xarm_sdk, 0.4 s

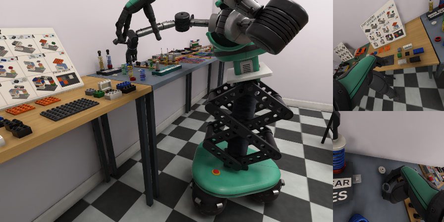R 710 -114 815, 0 0 -100, 62 -79 0, 28, tips 15 24 125, 24 67 125, 6 67 125, -10 40 66, -21 39 60. L 361 432 1021, -1 -1 -100, -98 -19 1, 96, tips 15 12 123, 21 -106 124, 4 -106 125, -13 -107 122, -28 -104 102. Base. Camera 90 1010 1042, 28 -87 -41, -95 -30 -3
right.set_servo_cartesian([710.1, -113.6, 815.0, 179.9, 0.0, 38.1])
right.set_gripper_position(251)
right.move_thumb(14.9, 23.6, 124.7)
right.move_index(23.9, 67.4, 125.1)
right.move_middle(6.0, 66.6, 125.1)
right.move_ring(-9.8, 40.3, 66.2)
right.move_little(-21.0, 39.5, 59.6)
left.set_servo_cartesian([361.1, 431.7, 1021.0, 179.2, -0.4, -78.8])
left.set_gripper_position(850)
left.move_thumb(15.1, 12.0, 123.1)
left.move_index(21.1, -105.7, 124.2)
left.move_middle(4.0, -106.2, 125.3)
left.move_ring(-12.5, -106.9, 121.6)
left.move_little(-28.1, -104.4, 102.2)
base.move(0.0, 0.0, 0.0)

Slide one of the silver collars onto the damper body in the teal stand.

right.set_servo_cartesian([710.5, -114.1, 813.4, 179.9, 0.1, 38.1])
right.set_gripper_position(92)
right.move_thumb(14.9, 29.1, 123.7)
right.move_index(23.9, 65.8, 125.1)
right.move_middle(6.0, 64.2, 125.1)
right.move_ring(-9.8, 40.3, 63.7)
right.move_little(-21.0, 39.5, 57.0)
left.set_servo_cartesian([361.5, 431.5, 1021.0, 179.2, -0.4, -78.8])
base.move(-0.1, 0.0, 0.0)
